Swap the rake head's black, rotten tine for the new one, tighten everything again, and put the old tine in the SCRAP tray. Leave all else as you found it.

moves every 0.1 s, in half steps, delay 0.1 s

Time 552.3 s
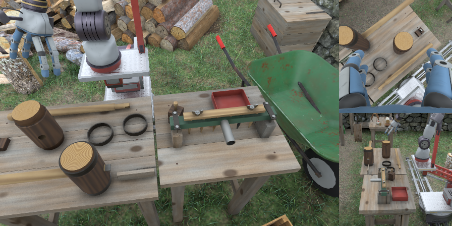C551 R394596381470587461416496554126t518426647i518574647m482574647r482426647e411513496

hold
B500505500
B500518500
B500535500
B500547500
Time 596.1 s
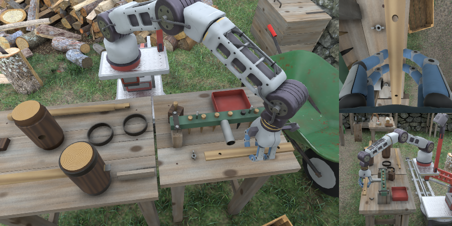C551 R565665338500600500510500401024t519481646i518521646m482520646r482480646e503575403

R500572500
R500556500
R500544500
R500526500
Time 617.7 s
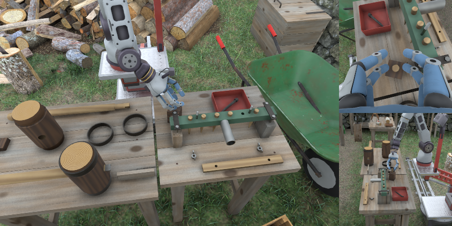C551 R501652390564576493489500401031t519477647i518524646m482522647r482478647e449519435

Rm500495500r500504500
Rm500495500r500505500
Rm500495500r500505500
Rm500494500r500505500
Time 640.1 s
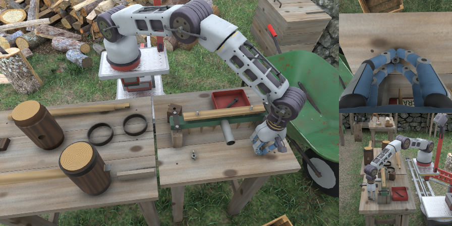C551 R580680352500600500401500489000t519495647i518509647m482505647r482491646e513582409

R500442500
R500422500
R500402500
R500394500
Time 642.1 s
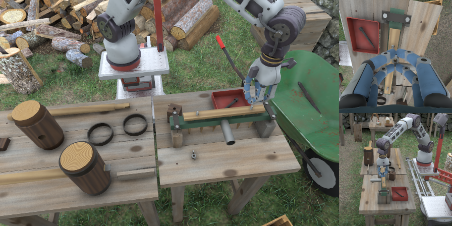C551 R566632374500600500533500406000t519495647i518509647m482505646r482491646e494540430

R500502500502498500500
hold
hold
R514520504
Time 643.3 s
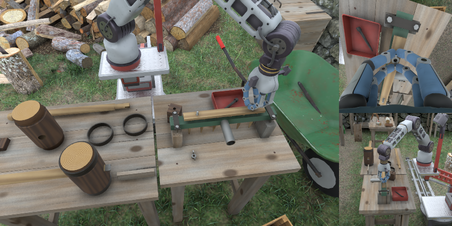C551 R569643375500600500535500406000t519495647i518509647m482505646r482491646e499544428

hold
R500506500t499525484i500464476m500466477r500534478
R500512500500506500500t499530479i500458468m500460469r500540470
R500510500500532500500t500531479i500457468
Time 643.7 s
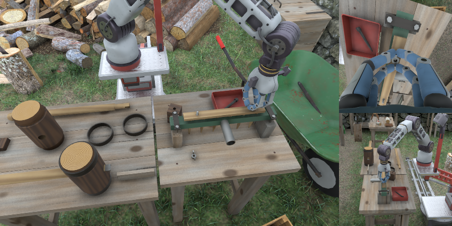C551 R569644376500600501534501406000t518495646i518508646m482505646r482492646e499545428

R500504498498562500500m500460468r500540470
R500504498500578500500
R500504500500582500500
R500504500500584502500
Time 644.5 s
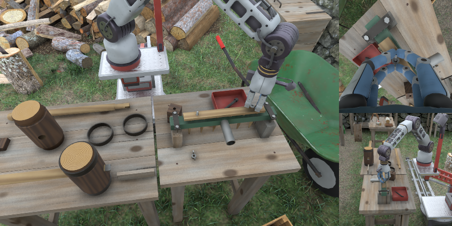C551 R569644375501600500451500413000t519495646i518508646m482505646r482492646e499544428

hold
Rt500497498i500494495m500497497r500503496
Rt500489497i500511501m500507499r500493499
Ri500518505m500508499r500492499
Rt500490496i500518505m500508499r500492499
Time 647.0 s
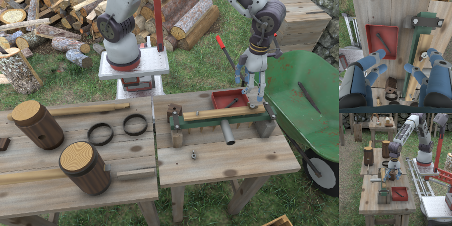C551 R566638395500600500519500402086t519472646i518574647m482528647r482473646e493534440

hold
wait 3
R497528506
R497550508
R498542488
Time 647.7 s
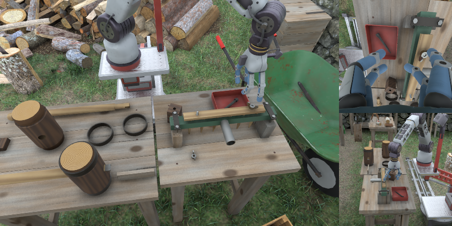C551 R565642395500600500518500402086t519472646i518574647m482528647r482473646e494535439

R493514463
R471502461
R450502480
R444500512i500500499
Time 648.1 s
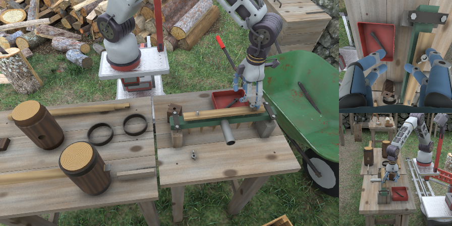C551 R563645390500600500519500402087t519472646i518575646m482528647r482473646e492535436

R454500536i500496501
R485500548i500495502
R516500545
R545500525
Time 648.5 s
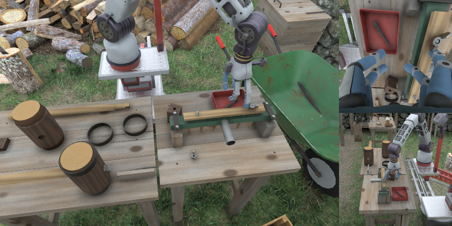C551 R556645396500600500518500402089t519472646i518577645m482528647r482473646e489531440

R557500500i500498501
R547502471500498500500
R527500455
R493500452
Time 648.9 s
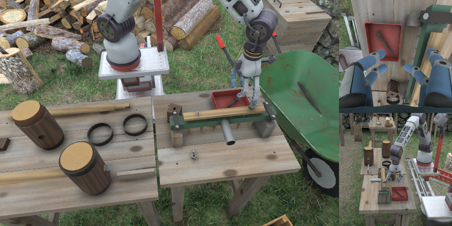C551 R565645395500600500518500402083t519472646i518571648m482528647r482473646e495536438

R465500466i500505498
R445500490i500503499
R441502517
R462500541
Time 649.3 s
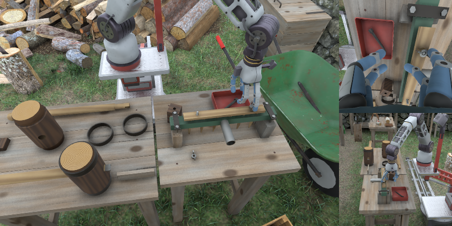C551 R559645390500600500520500402089t519472646i518578645m482528647r482473646e490533437

R491502549
R524502540
R547502521i500497501
R554500492
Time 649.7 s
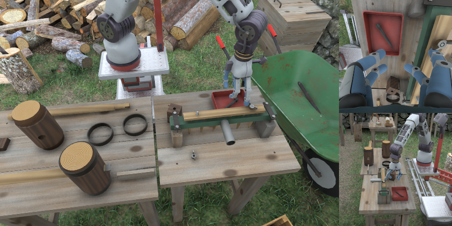C551 R559646398500600500518500402086t519472646i518575646m482528647r482473646e491532441

R545500468
R517500452
R487500454
R458500471i500503499
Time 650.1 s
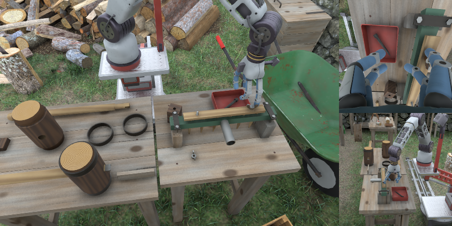C551 R565646392500600500519500402081t519472646i518570648m482528647r482473646e495536436

R444500496
R446500524
R465502543
R499502548
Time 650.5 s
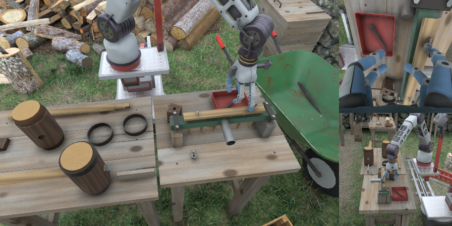C551 R556646392500600500519500402090t519472646i518578645m482528647r482473646e489532439

R529502539i500497501
R551502514
R554500488
R538500463
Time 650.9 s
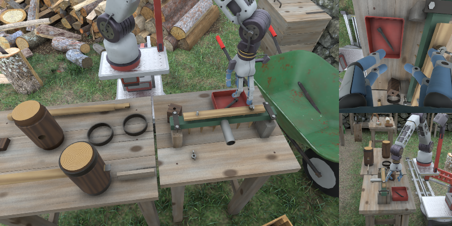C551 R562646398500600500518500402086t519472646i518574646m482528647r482473646e494534440

R511500451
R478500456i500502499
R455502475
R443500504i500503499
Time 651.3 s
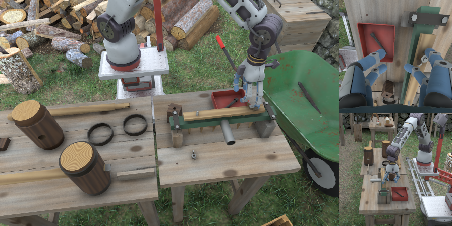C551 R563646390500600500519500402084t519472646i518573647m482528647r482473646e493536436

R447502530
R475500547
R505502549i500497501
R527500534
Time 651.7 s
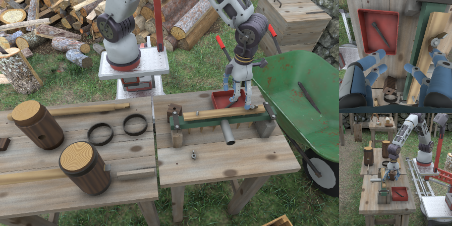C551 R556646395500600500519500402090t519472646i518578644m482528647r482473646e489531440

R536500516
R532500501i500499501
R523498497500498500500
R511480494500486500500
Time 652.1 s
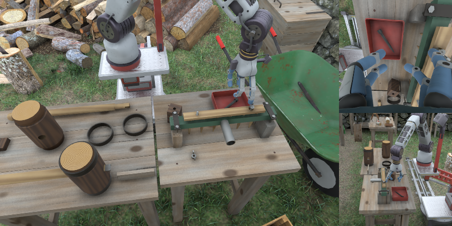C551 R562646399500600500518500402087t519472646i518575646m482528647r482473646e493533440

R509462483500476500500
R514460447500470500500
R524472410500468500500
R528492393500468500500
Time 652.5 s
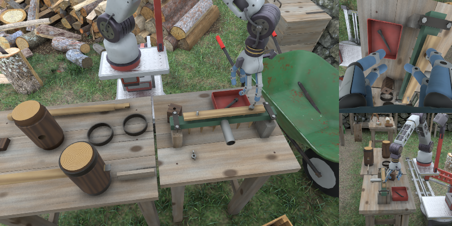C551 R565640391500600500534500406086t519472646i518575646m482528647r482473646e494536436

R525504403500470500500
R515522438500470500500
R506532477500472500500
R502524498498482500500
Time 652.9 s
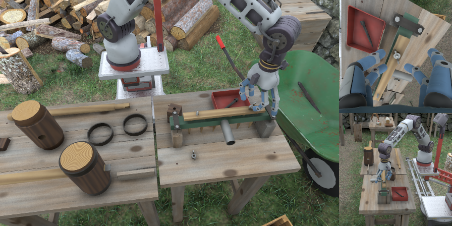C551 R569642375500600500554501416087t519472646i518575646m482528647r482473646e498544428

R500512500
R500500502500498500500
hold
hold
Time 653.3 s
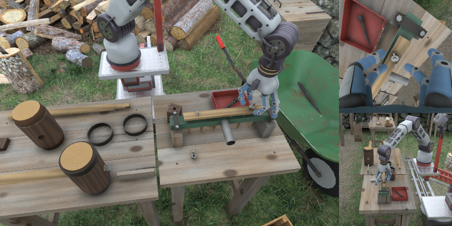C551 R569644375499600500559500419087t519472646i518575646m482528647r482473646e499544428

R500500500500488500500
R500500500500478500500
R500500500500482500500
R500500500500492500500
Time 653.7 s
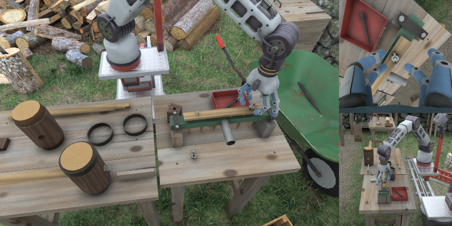C551 R569644375500600500566500425087t519472646i518575646m482528647r482473646e499544428

hold
hold
Rt500509500i500497500m500490500r500510500
Rt500513500i500492502r500510501
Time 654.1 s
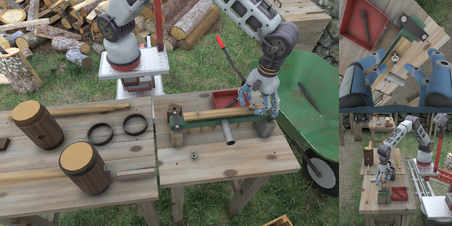C551 R569644375500600500567500426085t519474646i518575646m482526647r482474646e499544428

Ri500481505m500490500r500510500
Ri500481505m500493500r500507500
Ri500481504
Ri500481502
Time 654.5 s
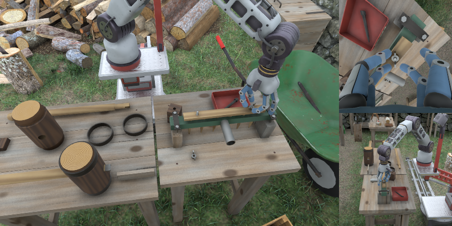C551 R569644375500600500567500426054t519485646i518555651m482516647r482484647e499544428

Ri500481501
Ri500481500
Ri500481499
Ri500481498
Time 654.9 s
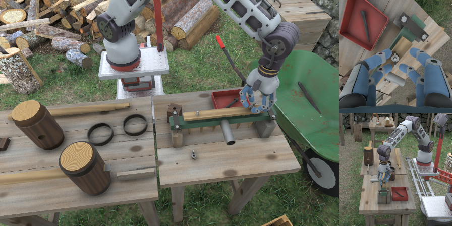C551 R569644375500600500567500426032t519485646i518533652m482515647r482485647e499544428

Ri500482497
Ri500486496
Rt500501500i500489496m500498500r500502500
R500504500t500504500i500490498m500495500r500505500
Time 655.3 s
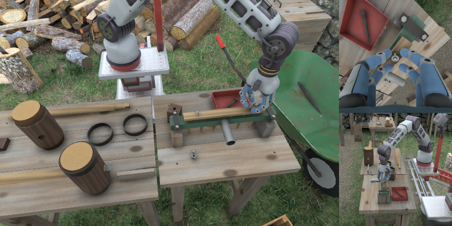C551 R569644375500600500567500426013t519485646i518515648m482514647r482485647e499544428

R500508500m500495500
R500508500t500504500i500494500m500495500r500505500
Rt500504501i500494500m500495500r500505500
Rt500504500i500498499m500495500r500505500
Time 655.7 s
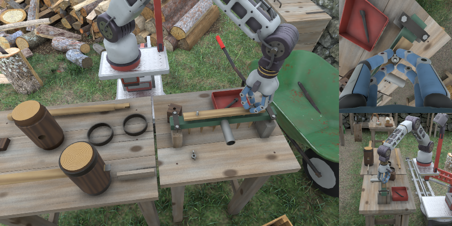C551 R569645375500600500567500426002t519490647i518508647m482509647r482490647e499545428

Rt500505500i500499499m500495500r500500499
Rt499511494i500481490m500484491r500517491
Rt499522487i500466478m500469479r500533479
Rt500529479i500456466m500459467r500543468
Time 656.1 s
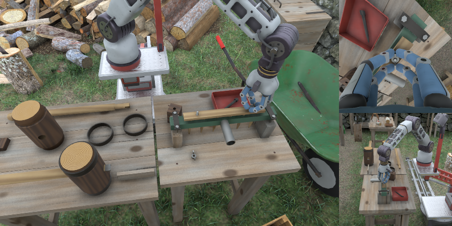C551 R569645375499600500567500426000t518492646i518507646m482506646r482492646e499545428

Rm500461469r500542469
R500498500500506500500t500528481i500458467
R500498500500538500500
R500498500500574500500i500458468r500540470
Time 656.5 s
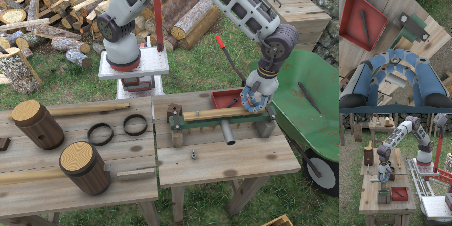C551 R569645375499600500560500420000t519493645i518506646m482506646r482493646e499545428

R500498500498594500500
R500498500498596500500
R502498500500596498500
R502498500500598498500
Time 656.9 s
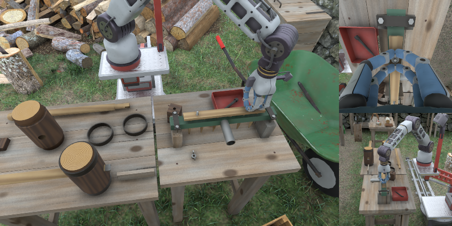C551 R569645375500600500498500400000t518493646i518506646m482506646r482493646e499545428

R502498500500598500500
R502498500500598500500
R502498500500594500500
R502498500498590500500
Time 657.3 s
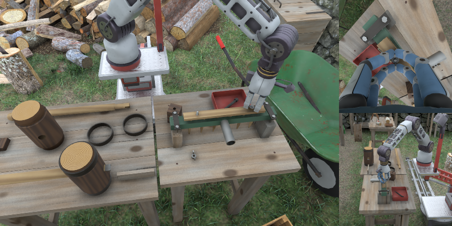C551 R569645375500600500436500424000t518492646i518505646m482507646r482494645e499545428

R502498500498580500500i500460470r500538472
R502498500500572500500
R502498500500562500500
R502498500500550500500i500462471m500457468r500535474
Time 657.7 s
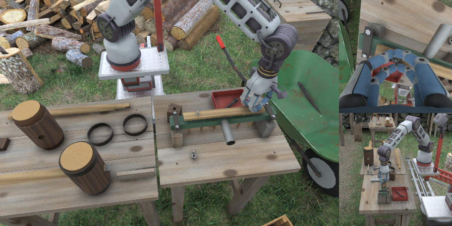C551 R569645375499600500407499464000t518490646i518503646m482510647r482496645e499545428

R502498500498532498500
Rt501531480m500456467r500533475
hold
Ri499464472
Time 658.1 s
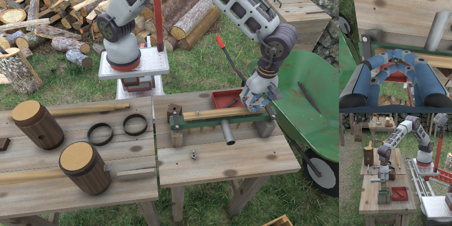C551 R569645375500600500403500476000t517490646i518503646m482510647r482497645e499544428

R502498500500502500500t501525486i499471481m500464478r499526483
R502498500500498500500t500509496i500489494m500486494r500510495
R502498500500492500500t500499500i500499500m500500501r500500501
R500498500500488500500i500500499m500501500r500500499
R500496500500488500500t500499500i500500499r500500499
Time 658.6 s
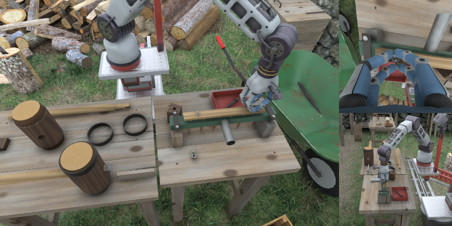C551 R569645375500600500404500471001t517489647i518506647m482512648r482494646e499545428

R500484500500492500500t500499500r500500499
R498468500t500497500i500501499m500502500r500499499
R483456491500500500500t500493500i500507499m500506499r500491499
R463456480500504500500t501490500i500514500m500509499r500486500
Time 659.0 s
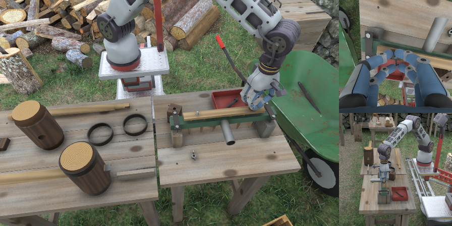C551 R568640375500600500405500467006t517485647i518507646m482513647r482493645e497543429

R435472464500508500500t501489500i500516501m500510500r500485502
R416490455500512500500t501493500r500489502
R403502447500512500500t500498500r500494501
R403502447500512500500m500502500
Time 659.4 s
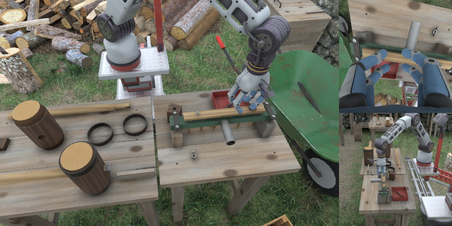C551 R552636366500600500403500474031t518475647i518522646m482523647r482478647e488537426

R403504447500512500500t500501500
R402502449500512500500
R402502449500512502500
R405506447500512502500
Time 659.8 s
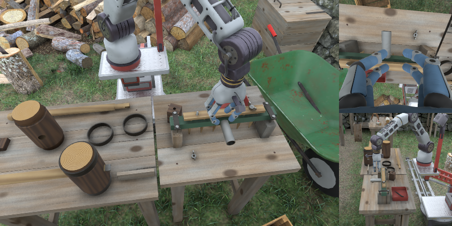C551 R532636355500600500402500483031t518476647i518523647m482523647r482477647e478534423

R410526452500512500500
R421548460500510500500
R447576478
R475598492500504502500
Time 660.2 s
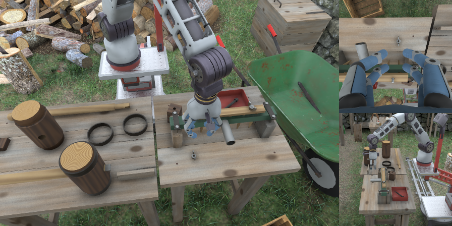C551 R517646347500600500401500489031t518476647i518523647m482523647r482477646e473535417

R491608503
R497606506
R499588506
R501568506
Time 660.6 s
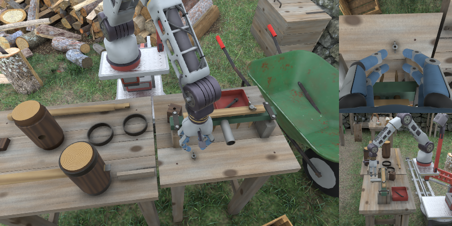C551 R515666348499600500400499490031t518476647i518523647m482523647r482477646e477543410

R501536504
hold
R500500500
hold
R500504498t500502500i500498500m500498500r500501500
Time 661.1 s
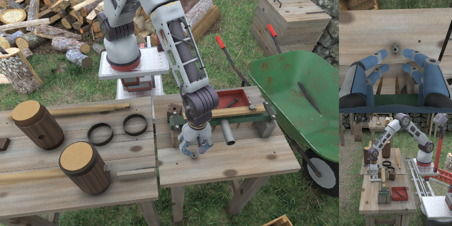C551 R516671348500600500400500490031t518476647i518523647m482523647r482477646e478545408

R501520492500498498500t500505500i500495500m500495500r500505500
R502540486
R500544484500498500500t500505500i500495500m500495500r500505500
R502534488t500505500i500495500m500495500r500505500
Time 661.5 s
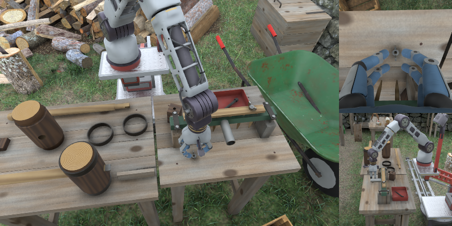C551 R516676346500600500401500489022t518481647i518519647m482519647r482481647e479549405

R501518494500498500500t500505500i500495500m500495500r500505500
R500508498t500505500i500495500m500495500r500505500
Rt500505500i500495500m500494500r500505500
Rt500505500i500495500m500494500r500505500
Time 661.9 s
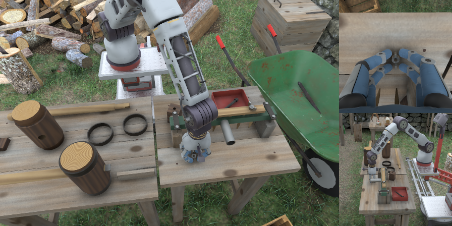C551 R516680345500600500401500488011t518487647i518514647m482514647r482486647e480551403

Rt500505500i500495500m500494500r500505500
Rt500505500i500495500m500494500r500505500
Rt500505500i500495500m500494500r500505500
Rt500501499i500498499m500497499r500502499
